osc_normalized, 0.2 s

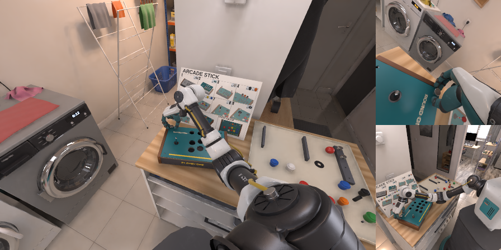R 553 -340 75, -1 0 -100, 79 61 -1, 23, tips 15 28 124, 24 66 125, 7 65 125, -10 41 65, -22 40 59. Base. Head -38 42. Camera 70 -57 611, 57 -45 -69, -61 -79 1

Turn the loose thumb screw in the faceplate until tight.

[0.004, -0.002, 0.005, -0.003, -0.009, 0.420, 0.66, 0.000, 0.000, 0.000, 0.000, -0.011, 0.001, 0.000, -0.013, 0.000, 0.000, 0.000, 0.000, 0.000, 0.000, 0.000, 0.000, 0.000, 0.000, 0.000, 0.000]
